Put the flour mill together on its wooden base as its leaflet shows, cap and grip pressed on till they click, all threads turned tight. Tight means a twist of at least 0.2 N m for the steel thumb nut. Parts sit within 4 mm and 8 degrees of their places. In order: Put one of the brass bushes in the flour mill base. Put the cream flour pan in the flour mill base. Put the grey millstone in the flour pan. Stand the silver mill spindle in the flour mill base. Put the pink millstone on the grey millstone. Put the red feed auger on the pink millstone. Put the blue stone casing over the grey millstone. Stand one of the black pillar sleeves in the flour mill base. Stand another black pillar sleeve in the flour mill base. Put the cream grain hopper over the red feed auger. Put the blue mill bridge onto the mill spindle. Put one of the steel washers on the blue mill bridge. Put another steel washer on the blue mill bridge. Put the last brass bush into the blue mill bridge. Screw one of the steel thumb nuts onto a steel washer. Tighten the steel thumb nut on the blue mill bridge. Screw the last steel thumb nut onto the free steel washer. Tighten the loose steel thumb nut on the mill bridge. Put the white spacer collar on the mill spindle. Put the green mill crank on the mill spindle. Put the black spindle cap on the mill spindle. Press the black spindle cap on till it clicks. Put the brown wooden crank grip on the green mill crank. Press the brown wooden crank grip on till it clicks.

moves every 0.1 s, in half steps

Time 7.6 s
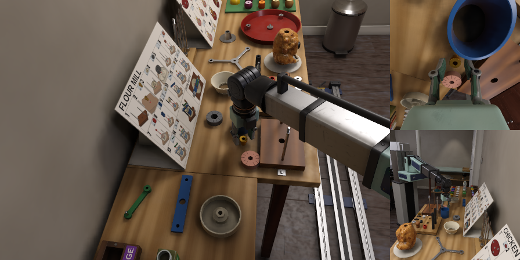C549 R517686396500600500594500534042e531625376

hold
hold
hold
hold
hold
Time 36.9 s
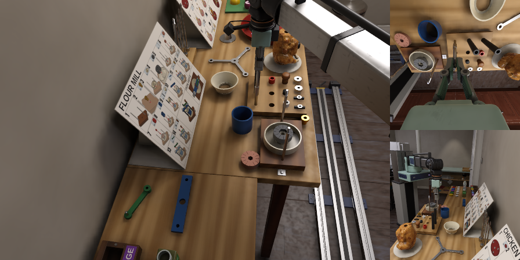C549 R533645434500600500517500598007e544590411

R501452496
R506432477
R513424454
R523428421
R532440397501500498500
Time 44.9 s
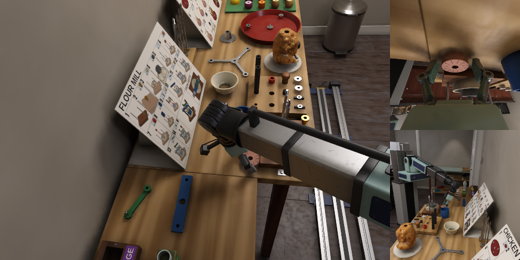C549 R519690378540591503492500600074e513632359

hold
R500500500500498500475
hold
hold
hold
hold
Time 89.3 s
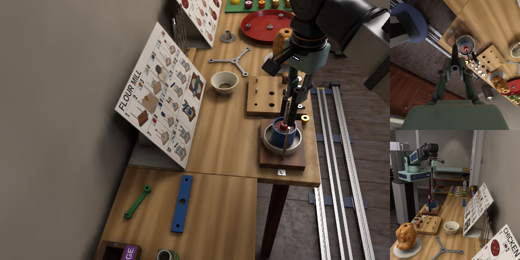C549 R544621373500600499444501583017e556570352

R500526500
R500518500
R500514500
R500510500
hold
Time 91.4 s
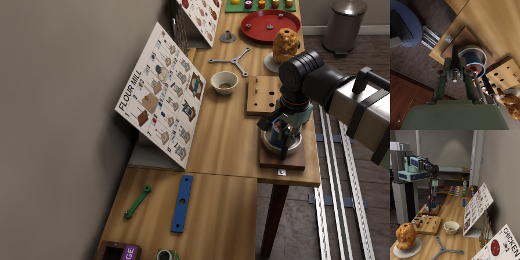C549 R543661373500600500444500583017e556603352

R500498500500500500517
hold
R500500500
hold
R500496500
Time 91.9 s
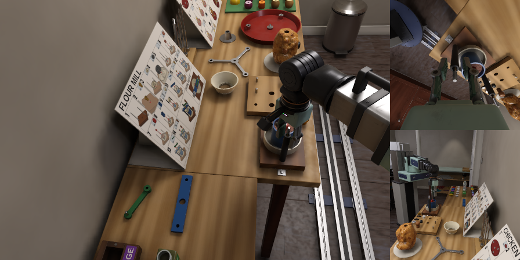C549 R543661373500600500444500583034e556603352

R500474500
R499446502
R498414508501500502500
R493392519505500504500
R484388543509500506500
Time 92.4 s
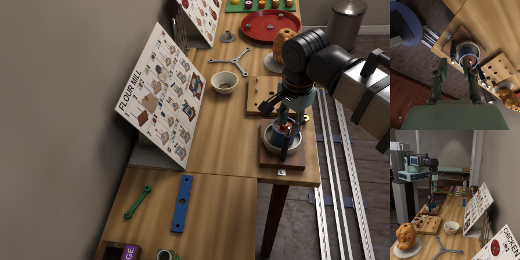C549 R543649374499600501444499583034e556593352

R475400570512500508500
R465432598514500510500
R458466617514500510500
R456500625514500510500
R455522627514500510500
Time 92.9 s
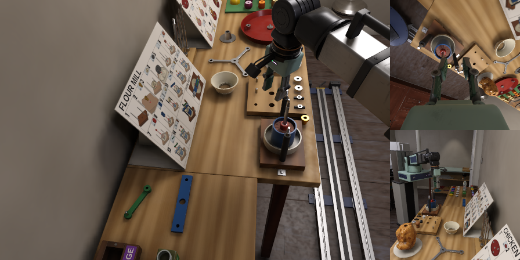C549 R536636394493599510444488582034e552582367

R456538623514500510500
R457548621514500508500
R458556617514500508500
R458562615514500508500
R459566611514500510500
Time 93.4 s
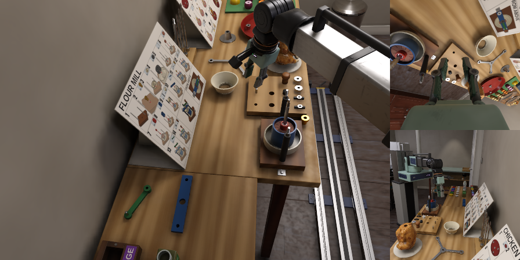C549 R526647422486597520445475580034e546591386

R460570609514500510500
R463574606512500509500
R463578604512500508500
R464582602512500508500
R465584596514500508500
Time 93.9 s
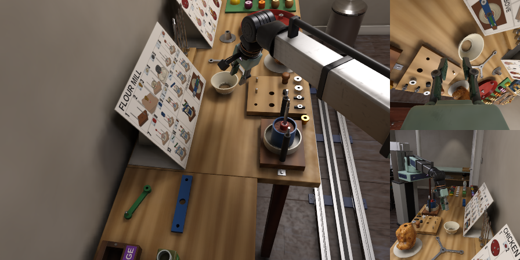C549 R518664444480594529447465577034e541607404

R472578579514500510500
R480568559512500509500
R487542532
R494522513
R499504504502500501500
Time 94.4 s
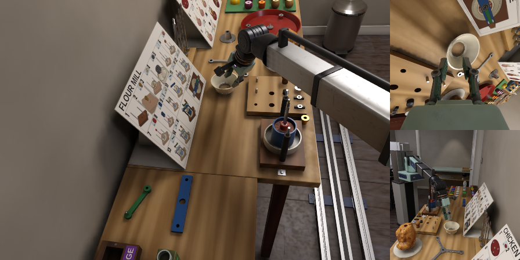C549 R514675454476591534449458575034e539619412

R500500500
hold
R500504500
R500522500
R500542500
R500556500
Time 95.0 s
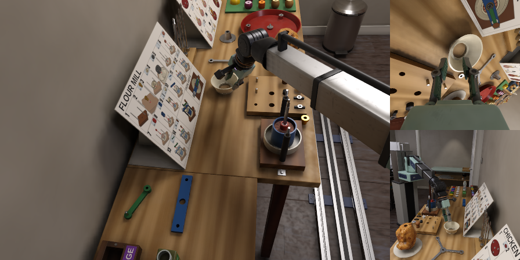C549 R514679454476591535449458575034e539622412

R500554500
R500538500
hold
hold
hold
R500500500500500500466
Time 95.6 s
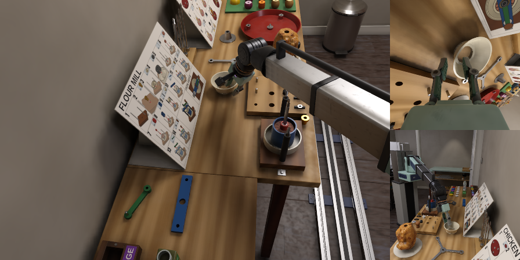C549 R514685454476591535449458575034e539629412

hold
hold
hold
hold
hold
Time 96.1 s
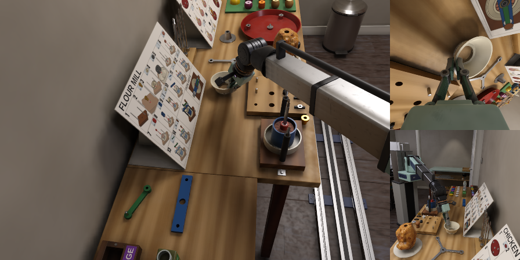C549 R514685454476591535449458575005e539629412

R501494498
R503474497500498500500
R507448489500496500500
R518422472500490500500
R530408450500486500500
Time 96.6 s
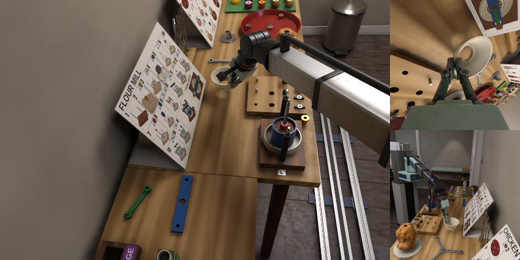C549 R516676452475591534446458573005e540623411

R542404431500482500500
R549406420500482500500
R552410415500482500500
R555414411500482500500
R558418410500482500500
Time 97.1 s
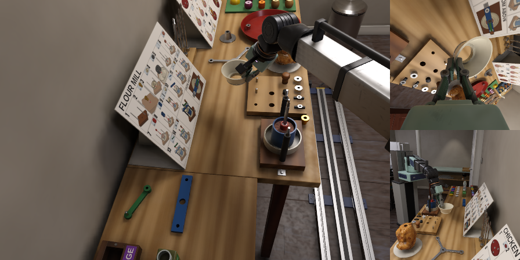C549 R527656434471591530437458565005e552605396

R558422408500482500500
R559424406500482500500
R559426404500482500500
R560428402500482500500
R560432400500482500500
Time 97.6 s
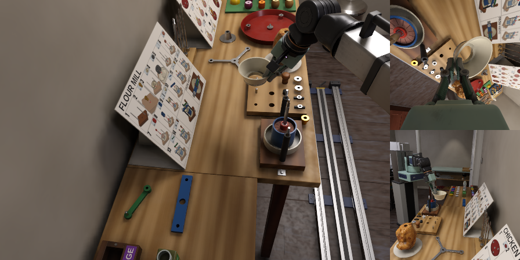C549 R539640414467591526429458556005e566591378

R560436400500482500500
R563440399500482500500
R565446398500480500500
R563456399499478502500
R555480413500478500500
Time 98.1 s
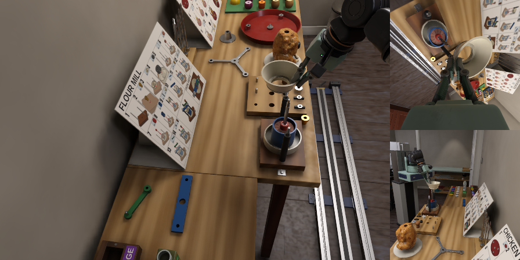C549 R551629395464590522422457547005e580581358

R541504432498480499500
R523514461498486499500
hold
hold
hold
hold
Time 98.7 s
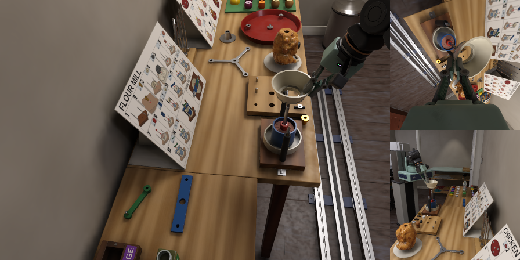C549 R557630386461591518418458539005e586582352

R501520502
R503540505
R503566505499500502500
R503578503
R502586501
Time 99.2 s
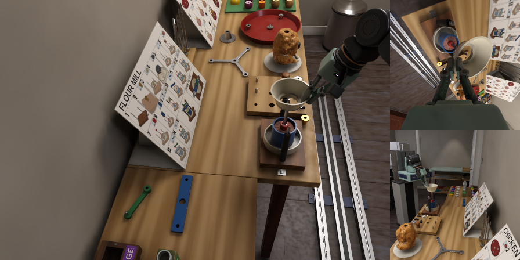C549 R557639386461590517419457539005e586590352

R500588500
R500586500
R500582500
R500564500
R500546500
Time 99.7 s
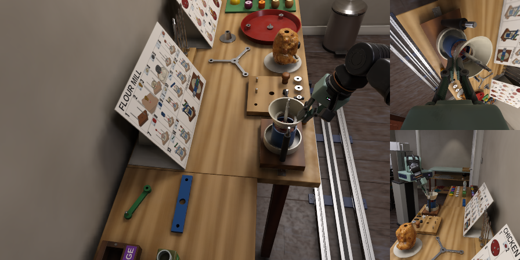C549 R557657386461590517419457539005e586604352

R500530500
R502522501
R500514500
hold
hold
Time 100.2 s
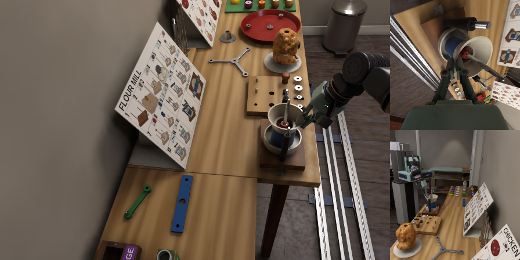C549 R557661386461590518419457539005e586608352

R500502500498500499528
hold
hold
hold
hold
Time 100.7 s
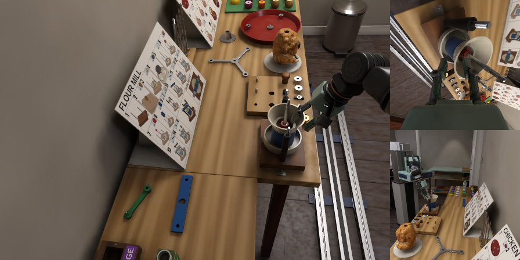C549 R557662386461590517419457540034e586608353

hold
R500494500
R500474500
R501444498
R499410498501500498500
R489390495499498496500
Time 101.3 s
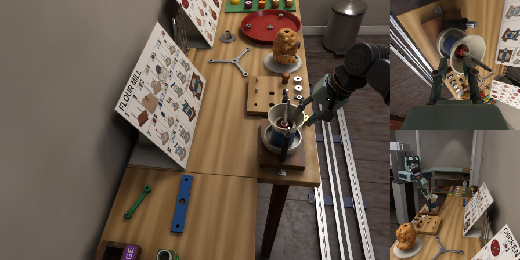C549 R557654386461591517419458540034e586601353

R457398482498494491500
R422422466495490488500
R393458452494488486500
R380486447494488484500
R376510446494490484500
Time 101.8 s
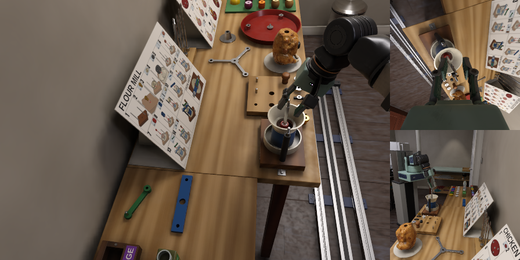C549 R542639379469594512413466536034e570588350

R374522445494490486500
R376532444493490488500
R378536446495490488500
R380542447495490486500
R379546448497492487500
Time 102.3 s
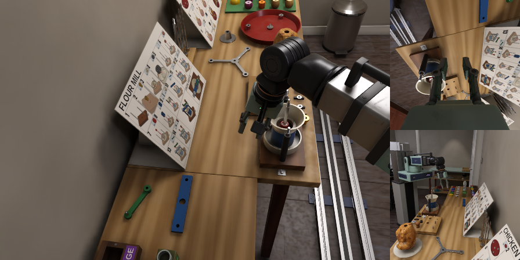C549 R515645368478597507407477530034e543591345

R382552447495492486500
R386556448497492489500
R388560449497490489500
R389566451497490489500
R393572452495490486500
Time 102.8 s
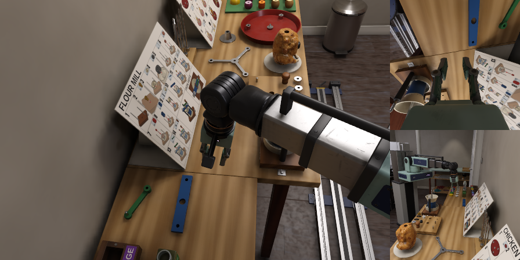C549 R491658357488599503404487525034e517601339

R396578455495492486500
R404586457497492487500
R411592461497492489500
R434592470497492489500
R456584480498492491500
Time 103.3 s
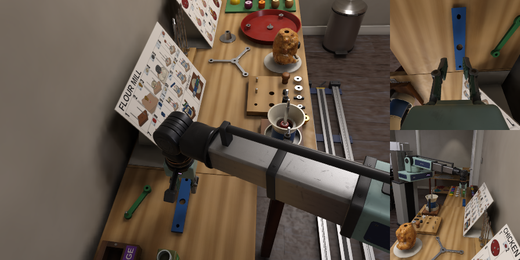C549 R471676348497600500402497519034e493616334

R478558490
hold
R498508499
hold
hold
R500500500500500500514
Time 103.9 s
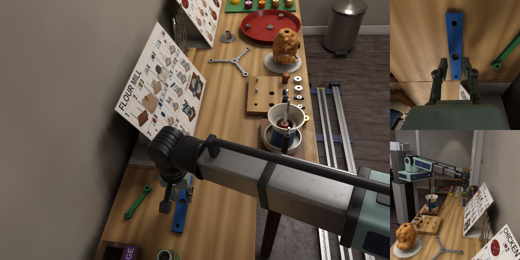C549 R468683347500600500401499516034e489622334

hold
hold
hold
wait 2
R500508500
R498524501
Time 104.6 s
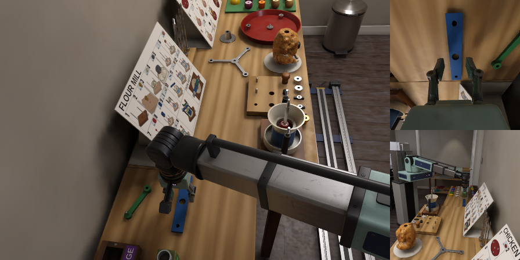C549 R468684347500600500401500516048e489622334

R496536501
R496540501498502499500
R498532499
R500520500
hold
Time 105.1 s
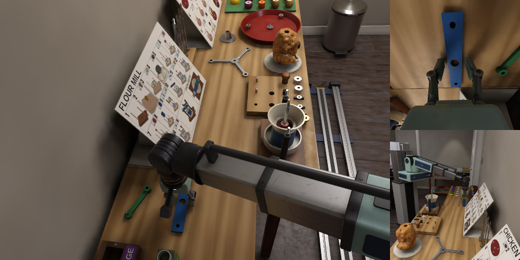C549 R467691347500600499402500517048e489628334

hold
R500500500
hold
R500500500502500501475
hold
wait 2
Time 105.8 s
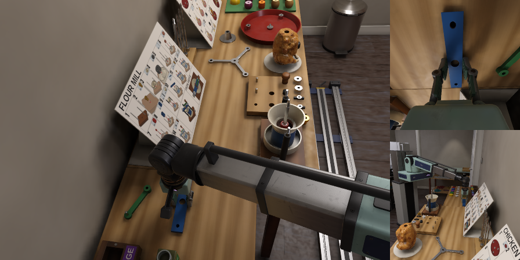C549 R468691347500600500402500517032e489629334

hold
hold
R504486501
R511464505
R531438517
R558420532
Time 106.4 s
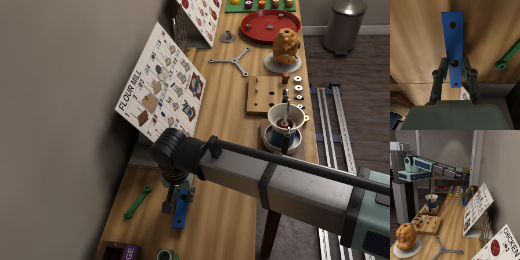C549 R470684348500600500402500517032e490624335

R581412545
R594410550
R599414554
R603418557
R605420557
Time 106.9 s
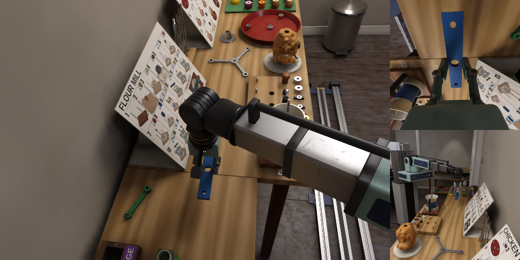C549 R490666360499600500402499517032e508609343

R605420557
R605424557
R605426557
R606428560
R608428560
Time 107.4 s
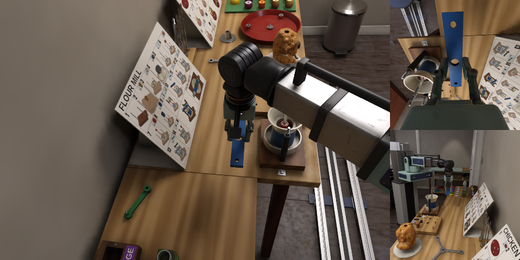C549 R513650372499600500402499517032e528595352

R610430561499500498500
R610432561
R612440562
R614444562
R605462557
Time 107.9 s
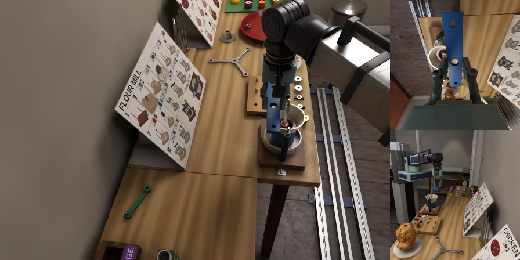C549 R537636385500600499402500517032e548583363

R586488548
R559506535
R532510519
hold
hold
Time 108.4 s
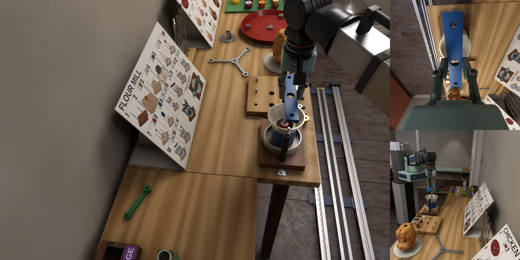C549 R547636391500600499402500517032e558583369

hold
R500516500
R500532500501502502500
R500546500
R500546500
R500536500
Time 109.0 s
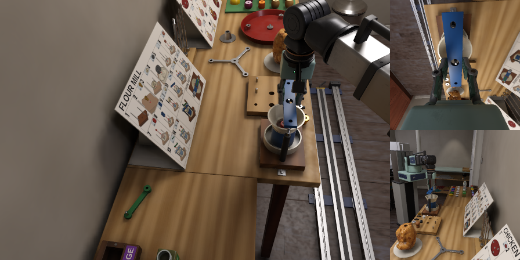C549 R547643391499600500402499518032e558588369

R500526500
R500518500
R500516500
hold
hold
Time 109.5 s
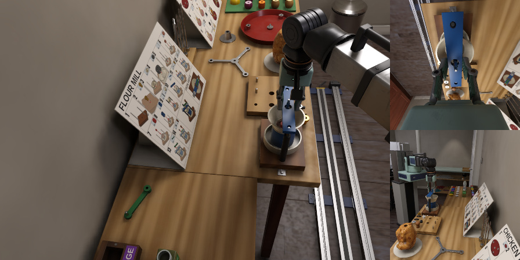C549 R547648391499600500402499518032e558592368

hold
hold
R501512498
R501522498
R501532498501500498500
R500530500
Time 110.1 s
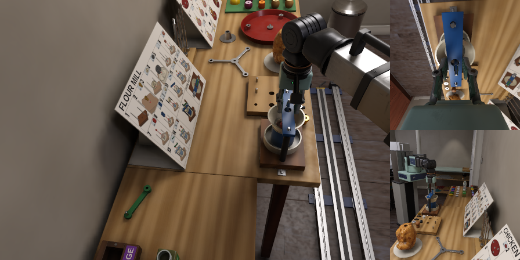C549 R547650391499600500402499518032e558594368

R500522500
hold
hold
hold
R498500499500500500512
hold
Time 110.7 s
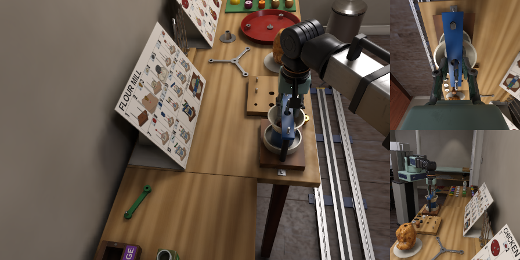C549 R547653391500600500402500518032e558597368

hold
hold
R502486501500502500500
R502458501500504500500
R503426505500512500500
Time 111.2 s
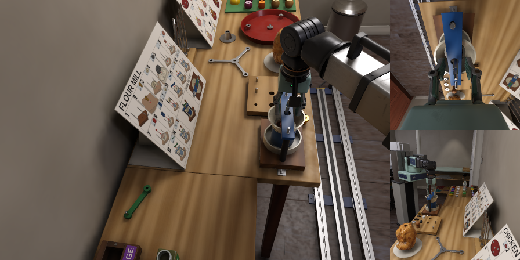C549 R547651391500600500402500519044e558595368

R508398510500522500500
R513398520500534500500
R519418530500542500500
R523452537500546500500
R526482542500548500500
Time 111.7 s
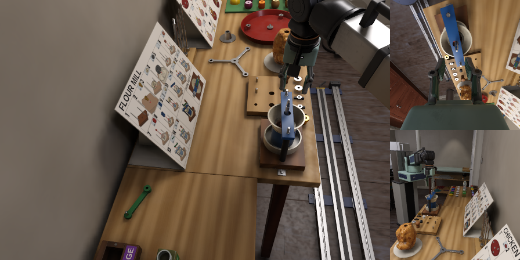C549 R549634394500600500408500538044e560580372

R529506545498548499500
R531526546498548499500
R531540548500548500500
R531550548500548500500
R532560548502546501500
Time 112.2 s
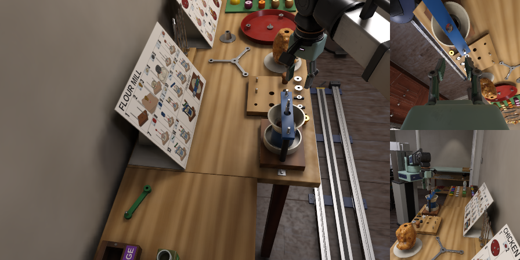C549 R555637404500600500427500568044e565584382

R532568548500546500500
R532574548500546500500
R531578548500548500500
R529584547501548498500
R529588547501548498500
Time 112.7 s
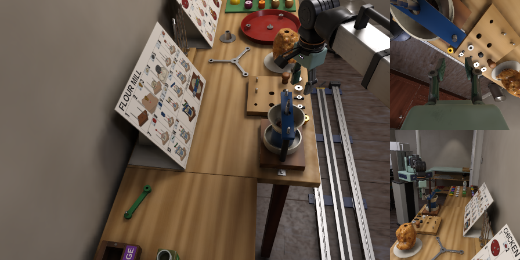C549 R562654415500600500458500591044e570597391

R527590545500546500500
R528590541500546500500
R524586535502546501500
R519580528502546501500
R513562520500538500500
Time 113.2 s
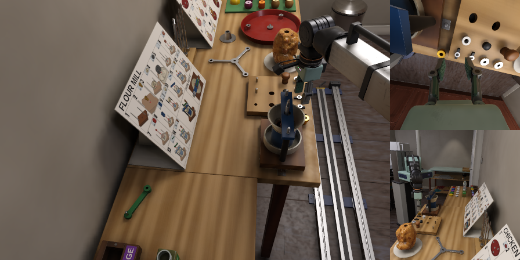C549 R568673424500600500491500600044e574613399

R508536510500522500500
hold
R500502500
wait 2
R500500500500500500483
hold
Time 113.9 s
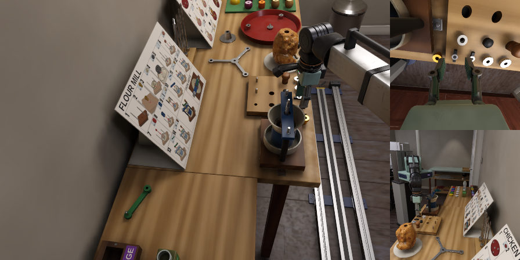C549 R569677425500600500501500600044e575617401

hold
hold
hold
hold
R500508500
R500522500
